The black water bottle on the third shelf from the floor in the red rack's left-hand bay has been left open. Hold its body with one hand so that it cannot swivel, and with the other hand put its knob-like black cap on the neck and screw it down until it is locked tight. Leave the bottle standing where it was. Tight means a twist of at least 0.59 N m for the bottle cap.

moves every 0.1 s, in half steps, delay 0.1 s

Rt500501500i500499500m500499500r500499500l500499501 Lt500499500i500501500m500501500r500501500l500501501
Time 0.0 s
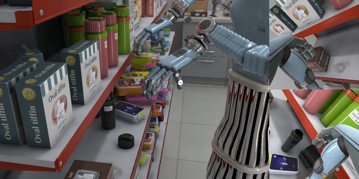C525 R518593562500600500411500455108t516523626i525655627m507655627r489656622l472656603e595532640 L523597463500600500589500545108t516477626i525345627m506345627r489344622l472344603e596561415

R507500493494498497500t500508502i500488500m500488500r500488500l501493503 L500504503499500501500t500492502i500511500m500511500r500511500l500507503
R516502482487494493500t500510502l500491503e511520502 L499512510496500504500t500491502l500508503
R525506474481490488500t500511500i500490500m500490500r500490500e514526505 L498518517495498506500t500491500i500505500m500505500r500505500
R530508468475488485500i500501500m500501500l500497500e514528502 L495524523493498507500t500496500i500502500m500502500r500502500
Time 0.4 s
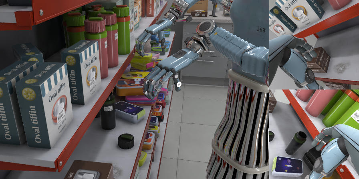C525 R520594559504600494412500453097t516531628i525644627m506644627r489645622l473647607e596534640 L522599464498600498589503545099t516470628i525355627m506355627r489354622l472352607e596562416

R530512465470488485500t500506500i500497501m500499500e516534501 L494528524492500509500t500498501i500504501m500502500
R530514462467490485500t500501500i500499500l500499500e516544504 L494532524492502509500t500503501i500502500m500502500
R526516461466492484500i500500499m500499500e514548502 L491534524493502510500t500500499
R523520464464494486500t500505501i500495501m500497501e506540497 L491536524493504510500t500497498
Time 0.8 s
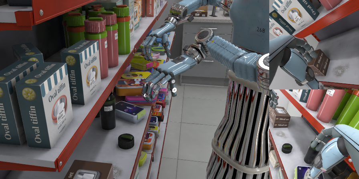C525 R527596550516595472416498445091t516535628i525642628m506643627r489643623l473646607e599542641 L520605469491599492589512544096t516469629i525357628m506356627r489355622l472352606e593567421

R515526467464498486500t500499499i500499500m500499500e503538497 L489542523493506510500
R509530470464504488500t500503500i500495501m500497500e501536496 L487540523496508510500t500498499
R503534473464510491500t500508500i500493501m500496500 L485540522497510509500
R495536479466514493500t500499499i500499500m500499500 L485542522499512510500
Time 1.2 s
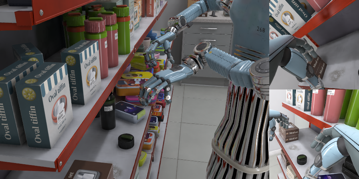C525 R530602542524582448416491447086t516537628i525639628m506641627r489643623l472645606e600550640 L517614474483598488590520539094t516466627i525356628m506356627r489355622l472352606e592572425

R485538483469518493500t500502500i500499500m500499500 L484540518500512508500
R478542488470522494500t500494499i500506499m500503500 L483540515502514507500
R474542492473526497500t500497499 L481538512502516507500e508508500
R470542497476528497500i500504499 L479536511503516506500e507504498
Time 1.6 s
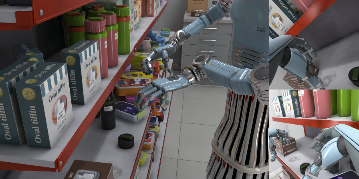C525 R526610537518565426409483463085t516538628i525639628m506640628r489643623l472645606e604568636 L513623478476597490592525530094t516466627i525356628m506356627r489355622l472352606e593577427

R465542500479530496500e484530485 L480534509504516504500e507504496
R461542504480532498500e464510494 L480534509506516503500e507504496
R456542508483532498500 L478530506506516500500
R456540508483532498500 L479528505504514498500
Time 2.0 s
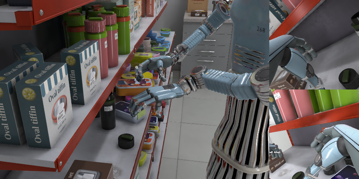C525 R517618537500552414403481488089t516536627i525642627m506642628r489643623l472645606e603578631 L508631481473596496594527519094t516466627i525356628m506356627r489355622l472352606e594578426

R456540508486534498500 L480526503504514498500
R454538509486536498500 L479526505506514497500
R449538507486536498500 L476524505504514496500
R449536507486534498500 L475524506503514494500
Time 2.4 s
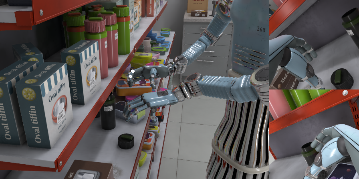C525 R506626538478541411403483516089t516536627i525642627m506642628r489643623l472645606e603591623 L504637482476597502597524510094t516466627i525356628m506356627r489355622l472352606e594578426

R451536506487534496500 L475524506503512491500
R451534506486534495500 L473524508503512491500
R451530503484532496500 L473522508500510489500e471480516
R455528501486528498500 L475520509498508487500e465476522
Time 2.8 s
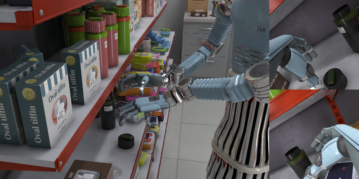C525 R493633540457532416410489542089t516536627i525642627m506642628r489643623l472645606e601603610 L498643484483598505598517500094t516466627i525356628m506356627r489355622l472352606e591576429

R460524498487524496500 L475518512497506486500e464476527
R466522495487522496500 L475516512495504485500
R473518494487518496500 L476514513495502485500
R478512491489512498500 L479512513494500486500
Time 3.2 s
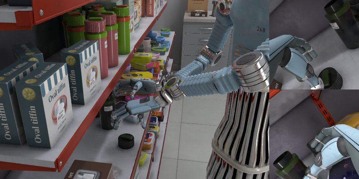C525 R484638539443524421419496558089t516536627i525642627m506642628r489643623l472645606e598611597 L493647487494600503600506496094t516466627i525356628m506356627r489355622l472352606e583571435

R487506493491506497500 L488506510495498490500
L496502504
hold
hold
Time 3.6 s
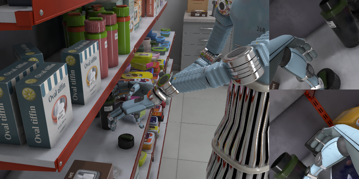C525 R481640539440521423421500561089t516536627i525642627m506642628r489643623l472645606e596613592 L491649488500600500600500497094t516466627i525356628m506356627r489355622l472352606e578568440

R497500497 L500502500
R487504482 L499512499
R476508464 L498524496
R469512454501502501500 L500532494499502501500
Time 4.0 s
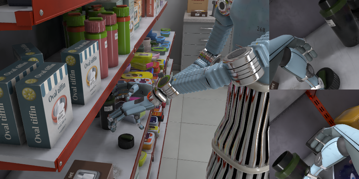C525 R479640536440521423421500561089t516536627i525642627m506642628r489643623l472645606e595613591 L491651488500600500600500496094t516466627i525356628m506356627r489355622l472352606e578569441

R466514452 L500534494
R467512453 L500532497
R470510456 L500528497e499512516
R473510461 L500524500e499510516
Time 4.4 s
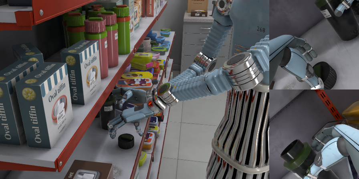C525 R472643526439521423421499562089t516536627i525642627m506642628r489643623l472645606e587615580 L490658487500600500600500496094t516466627i525356628m506356627r489355622l472352606e580574443

R479508467t500505501i500495500m500496500r500495500l500495500 L500520500
R484506474 L501518499
R488506478i500495500m500495499r500495500 L501516499t500495501i500506500m500506500r500506500l500506500
R493504488t500504500i500495500m500495500r500495500l500496499 L501510501t500489501i500512500m500512500r500512500l500512500
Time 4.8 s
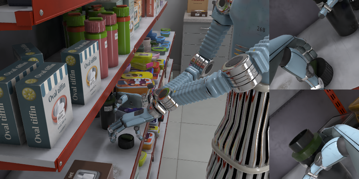C525 R467645519439521423421499562081t516540628i525637627m506638628r489638622l472641607e581615573 L490662487500600500600500496094t516466627i525356628m506356627r489355622l472353606e580577446

R497500494i500495500m500495500r500495500l500496500 L500506500i500512500m500512500r500512500l500511500
R500500497t500500499i500495500m500495500r500495500l500495500 L500502500t500489500i500512500m500512500r500512500l500511499
Rt500498500i500495500m500495500r500501500l500495500 L500502500t500488500i500511500m500511500r500511500l500510500
Ri500495500m500501500r500501500l500495500 Lt499500500i501500500m501500500r500506500l500505500
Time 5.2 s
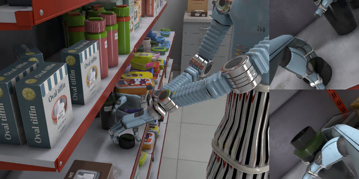C525 R466645517439521423421499562074t516542627i525632627m506633627r489635622l472636606e579615571 L490664487500600500600500496068t516454628i525370627m506369627r489370622l472368606e580578447

Rt500505500i500498500m500499500r500499500l500501500 Lt500494501i499505501m500502500
Rt500516501i500494501m500497500l500499500 Lt500485501i499511501m500506500
Rt500524501i499488501m500492500r500496500 Lt501477500i498517500m500510500
Rt500523500i499484500m500491499r500495501l500498501 L501496499m500510499
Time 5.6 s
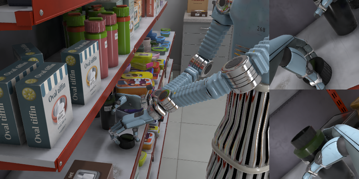C525 R466645517439521423421499562070t517545628i525630627m506633627r489635622l472635606e579615571 L490664487499600500600501496064t516450629i525371628m506369627r489374622l472371607e580578448

Rt500522499i499482499m500488499r500494501l501497501 L504474496499498499500t501480499i499518499m500512499r500501500l500502500
R504500498i499481499l501496502 L507446496499496499500r500502500
R515496495t499519499l501496501 L511422497500492500500i498519499
R529492492 L518408498501488499500t501482498r500505500e493442455
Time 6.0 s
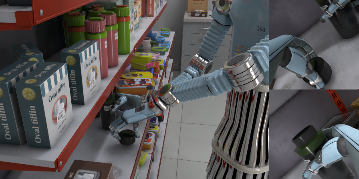C525 R467645517439521423422499562065t517550629i525630627m506632627r488635623l472635606e580615571 L491656486500600499600500498061t516447629i526371628m506369627r489375622l472373607e580575444

R549492486500502500500 L526400505501482499500e490438464
R567496478 L532398513500478500500e491448478
R583496473499502501500e554510504 L537402521499472499500e487458493
R594496470499502501500e547506511 L540410527500468497500e480466509
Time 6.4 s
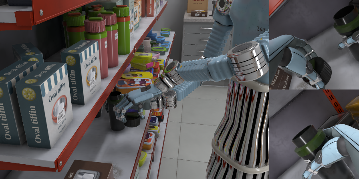C525 R479644513438521424422499563064t517551629i525630627m506632627r488635623l472635606e588617571 L497635487499600500599501513062t516448629i525371628m506369627r489376622l472373607e579563436

R595498469499504501500e543504510 L541424533500468497500e478474523
R591498467e531502507 L539436537500470497500e476484535
R584498469e523502508 L538452538499472499500e476492543
R574498474501500501500e513500507 L535466538499474499500e477498547
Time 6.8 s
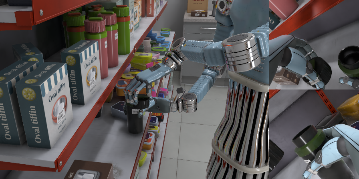C525 R499644506436520426424500565064t517551629i525630627m506632627r488635623l472635606e598618573 L506619494500600500593500536062t516448629i525371628m506369627r489376622l472373607e575558440

R562498478e511500502 L532480541500476500500e480506550
R549498480500500500500e507500501 L530490542500480500500e482510552
R532498486e499500501 L524500536500486497500
R517498494e492500503 L518508531500490497500
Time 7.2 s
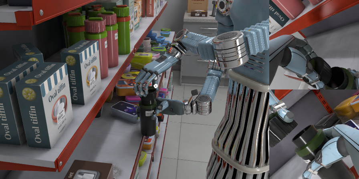C525 R512644502436521426425499566064t517551629i525630627m506632627r488635623l472635606e601618573 L513615503500600500586500551062t516448629i525371628m506369627r489376622l472373607e571559450

R506498497t498518498e492500503 L509508520
hold
hold
hold
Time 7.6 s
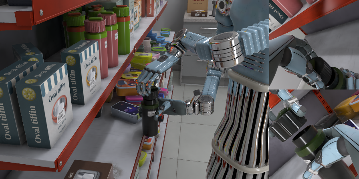C525 R513643501436521426425499566065t516549628i525630627m506632627r488635623l472635606e600618574 L514617506501600500584499554062t516448629i525371628m506369627r489376622l472373607e569561455

hold
L499502501500500497500
L494504503500500494500
L493504504501500493500
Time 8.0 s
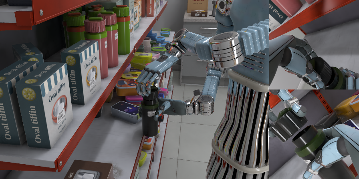C525 R513643501436521426424499565065t516549628i525630627m506632627r488635623l472635606e600618574 L514617506502600500584498554062t516448629i525371628m506369627r489376622l472373607e569561455

L493504504500500492500
L493504504498500493500
L494504503500500494500
Rt499519499l502495502 L496506502
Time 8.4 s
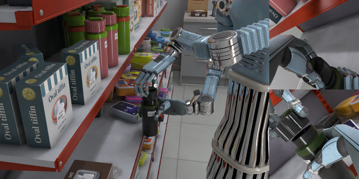C525 R513643501436521426424499565065t516549628i525630627m506632627r488635623l472635606e600618574 L513618507508600499584493554062t516448629i525371628m506369627r489376622l472373607e569561458

L500508500
L504508501
L506504503
L506502503
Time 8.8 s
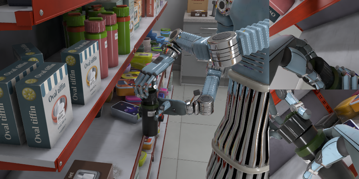C525 R513643501436521426424499565065t516550629i525630627m506632627r488635623l472635606e600618574 L513620507509600500584493554062t516448629i525371628m506369627r489376622l472373607e569561458

L506502503
L506506503496500504500
L504508501495500509500
L504508501493502510500
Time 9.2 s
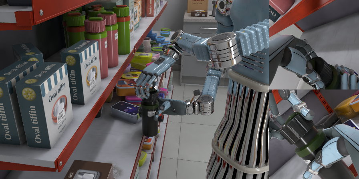C525 R513643501436521426424499565065t516550629i525630627m506632627r488635623l472635606e600618574 L514621508507600498584496554062t516448629i525371628m506369627r489376622l472373607e569562459

L504506501493502510500
L504504501
L501504501497500503500
L500506500
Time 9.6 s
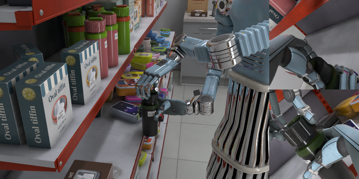C525 R513643501436521426424499565065t516550629i525630627m506632627r488635623l472635606e600618574 L514622508501600494585502553062t516448629i525371628m506369627r489376622l472373607e569564460

L501506499
L501504499
hold
hold
L501500499501526499500
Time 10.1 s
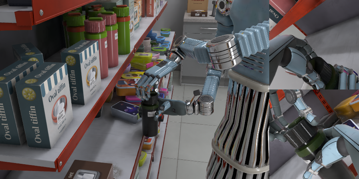C525 R513644501436521426424499565065t516550629i525630627m506632627r488635623l472635606e600618574 L514623508500600494585503553062t516448629i525371628m506369627r489376622l472373607e569564461

L503502497503558497500e510468422
L504502493503586497500
L504502493503606494500e540438370
L505502494503608494500e549440384
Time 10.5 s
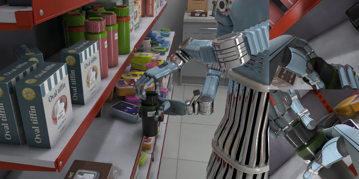C525 R513644501436521426424500565065t516550629i524630627m506632627r488635623l472635606e600618574 L514624508500600495598501517062t516448629i525371628m506369628r489376622l472373607e572558446

L505502494504602496500e540436417
L503502494506594497500e516418460
L501502496506584497500
L498500496504578498500
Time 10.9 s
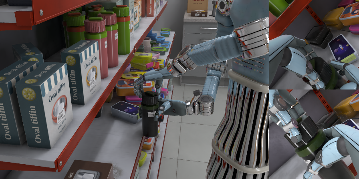C525 R513644501436521426424500565065t515550628i524630627m506632627r488635623l472635606e600618574 L515624507500600496582498443062t516448629i525371628m506369627r489376622l472373607e578542428

Re501500499 L493498496504580498500e451416594
Re504500498 L493496496504586498500e456478588
L497500494501588496500t502481499r500501500e465542569
L498502493500580497500
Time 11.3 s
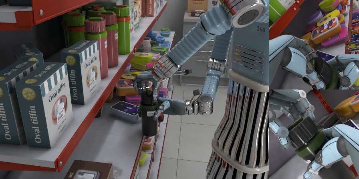C525 R512643502436521426424499566065t515550628i524630627m506632627r488635623l472635606e600618574 L514623506500600499534499406062t516449629i525371628m506370628r489377623l472373607e570526444

L498504496501564499500t501486499i499514499m500509499e479586557
L500504500501536499500t500495500i499505500m500503500
L501502499t499501500i500499500m500499500r500499500l500499500e502522507
L503500500500498500500t499503500i500497500m500497500r500497500l500496500e504508487
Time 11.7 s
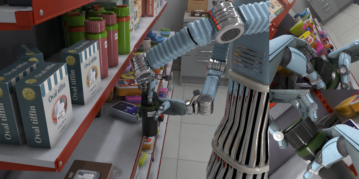C525 R513644501436521426424500565065t515550628i524630627m506632627r488635623l472635606e600618574 L514624505502600499488499401063t517449629i525371628m506369628r488376623l472373607e566541455

L503502500500490500500t499505500i500495500m500495500r500495500l500494500
L500504500499470501500t499517499i500483500m500484499r500475499l500479500
L500504503497448503500t499523498i500483499m500484499r500478500l500479499
L503504503497426503500t500522495i500489499m500490499l500483497
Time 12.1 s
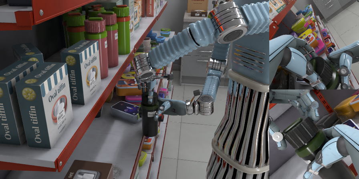C525 R513644501436521426424499565065t515550628i524630627m506632627r488635623l472635606e600618574 L514624505502600498498498400077t516455629i525363628m506362628r488368623l472363607e567538450

L503500503497410503500t500509498l501497500
L503500503497402503500t500500499
L503500500497400503500t500496501l501502501
L506502500497400503500
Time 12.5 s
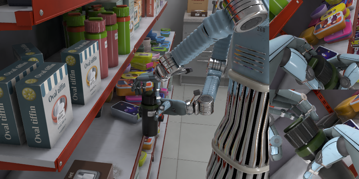C525 R513643501436521426424499565065t515550628i525630627m506632627r488635623l472635606e600618574 L514625506501600496558496419105t516474627i525352627m506352627r488352623l472348606e573528438

L504502501497400503500t500499499
Rt501518499l502496501 L504500504497400503500t500498501i500505500m500506500r500504500l500504500e475556545
L503500506497394503500t500497502l500505500e460554586
L502500507496392504500t500496500i500505500m500506500r500504500l500505500
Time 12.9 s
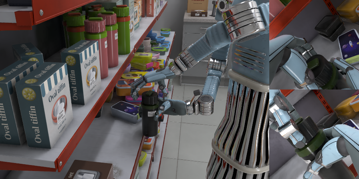C525 R513643501436521426424499565065t515550629i525630627m506632627r488635623l472635606e600618574 L514625506502600497598497482101t516470627i525353627m506353627r488353623l473350606e571538440

L503500506494408503500t500494499i500504500m500504500r500504500l500503499
L504500504496432502500t500490499i500509500m500508500r500510500l500508500e484536584
L503498503499464501500t500490499i500512500m500513500r500512500l500512500
Lt500490499i500512500m500513500r500512500l499512500
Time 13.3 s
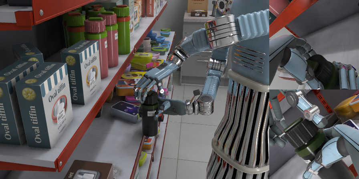C525 R513643501436521426425499566065t516550629i525630627m506632627r488635623l472635606e600618574 L514625507503600496587499549088t516466628i525360627m506361627r488360623l473358606e565549460

L500500500499504501500t500490500i500512500m500511500r500512500l499511499
L501500499500510500500t500497501i500501501m500500501r500504500l500502500
L501500499501528499500t500489501i499507501m500503500
L501500499501550499500t501481501i498513501m500507500
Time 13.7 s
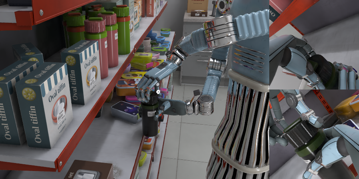C525 R513643501436521426424499565065t516550629i525630627m506632627r488635623l472635606e600618574 L514625507502600496587500550071t516456628i525369627m506369627r488374623l472372606e565549461

L501500496503578497500t501479500i499516500m500509499e521454410
L500500494503600494500t501479499i499518499m500512499r500502500l500503500
R503498500500502503500 L500500494503606494500t501480499i499519499e542444400
L500498494504602496500
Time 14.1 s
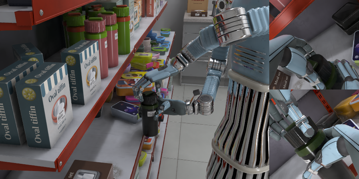C525 R513644501436521426424500565065t517550629i524630627m506632627r488635623l472635606e600618574 L514625507502600495600498497066t516451629i525369628m506369627r488373623l473370607e570541444

L498500496504598496500r500501500
L497500497504594496500
L494498497504594496500
R501496499 L493496499503596497500e469492562
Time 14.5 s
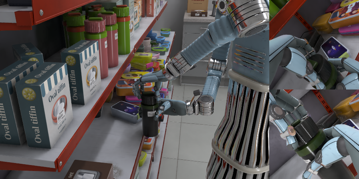C525 R513644501435520426425500566065t517550629i524630627m506632627r488635623l472634607e600618574 L514626506502600496570496429066t516451629i525369628m506368627r488374623l473372607e574530435

L493496499503594497500e469542559
L497500497501580496500
L497502497500560497500t501486500i499515500m501509499
R501498501 L499500501499534499500t500496500i499505500m500503500
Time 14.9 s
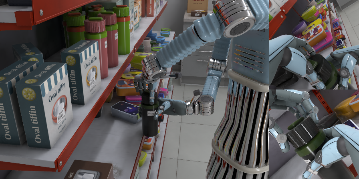C525 R513643501435520426425499566065t517550629i524630627m506632627r488635623l472634606e600618573 L513625505502600497509496400066t516451629i526369628m506368628r488375623l473372607e568536448

L499500501499512499500t500501500i500499500m500499500r500499500l500499500
L500500500t500504500i500497500m500497500r500496500l500496500
Rt498518499m500489500r501495500l502496502 Lt500505500i500496500m500496500r500494500l500494500
Lt500515499i500484499m500485499r500478500l500479500
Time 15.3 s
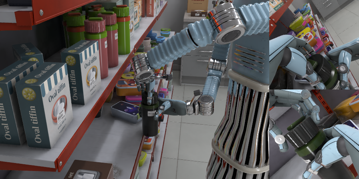C525 R513643501435520427425499566065t517550629i524630627m506632627r488635623l472634606e600618573 L513625505503600496493496400070t516453629i526366628m506366628r488373623l472371607e566541454

Lt500518499i499485500l500483501
Lt500513498i499491500m501490500l500488499
Lt500507498m501498500l501500501
L500498500501496501500t500502499l500498499
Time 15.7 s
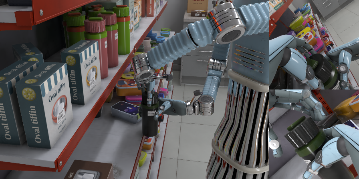C525 R513643501435520427425499566065t516550629i525630627m506632628r489635623l472635607e600618573 L513625505503600496493496400102t516469628i525351628m506352627r488352623l472351607e566541454

L501498501501476501500
L503498500499454501500
L504498501497430503500
L503496503499412504500t500499499
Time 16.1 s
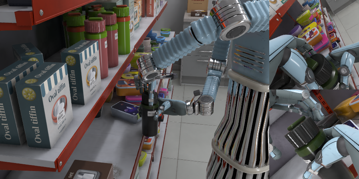C525 R513643501435520427425499566065t516550629i525630627m506632628r489635623l472635607e600618573 L513625505503600496511496401102t516471627i525351628m507352627r488352623l472349606e568535448

L506496503499404504500
L507498501499402504500
L507500501497402503500e507526484
R500500500 L504500501497400503500e485536522
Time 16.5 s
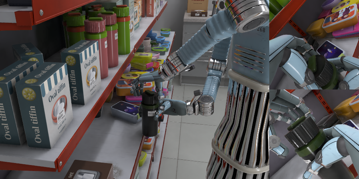C525 R513643501435520427425499566065t516550629i525630627m506632628r489635623l472635607e600618573 L514625506502600496573496432101t516470626i525352628m507352627r488352623l472349606e574529436

L502500507497396506500t500499502i500504499m500505500r500505500l500505500e467546562
L502502507497392506500t500496502i500504500
L502500507497398503500t500495500i500505500m500505500l500504500e464554603
L503502506497420503500t500495499i500505500m500504500r500504500l500503499
